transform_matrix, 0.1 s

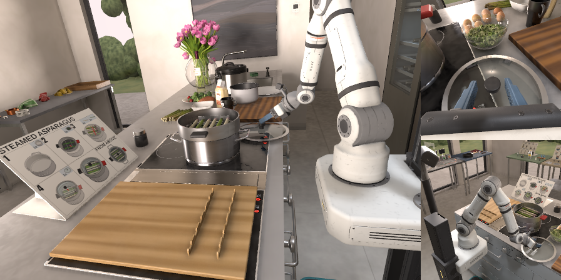R 359 -412 996, 77 -28 -57, -35 -94 -2, 52. Base. Camera 286 784 1419, 26 -88 -39, -97 -23 -11
matrix: 0.530 -0.352 0.771 0.359 -0.220 -0.936 -0.276 -0.412 0.819 -0.024 -0.574 0.996; gripper: 0.052
base: 0.000 0.000 0.000

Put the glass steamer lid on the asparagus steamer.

matrix: 0.530 -0.352 0.772 0.374 -0.222 -0.935 -0.275 -0.419 0.819 -0.026 -0.574 0.974
